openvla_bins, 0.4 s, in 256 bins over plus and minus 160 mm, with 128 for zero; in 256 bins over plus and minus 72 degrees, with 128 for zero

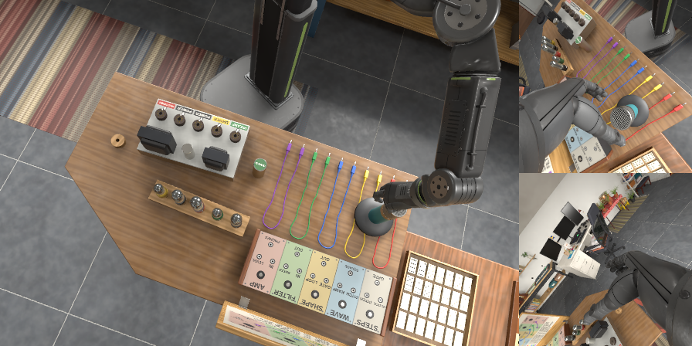R -510 -436 637, 51 86 5, -85 49 17, 81, tips 13 -10 103, 18 89 104, 3 90 105, -11 90 102, -24 88 86. L 337 67 826, 35 39 85, 89 16 -43, 73, tips 12 5 105, 20 -81 105, 5 -81 106, -8 -34 55, -18 -33 49. Base. Camera 1821, 7 -27 -96

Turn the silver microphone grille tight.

128 128 128 128 128 128 255 128 128 128 128 128 128 128 128 128 128 128 128 128 128 128 101 92 121 132 111 108 225 128 128 128 128 128 128 128 128 128 128 128 128 128 128 128 128 128 128
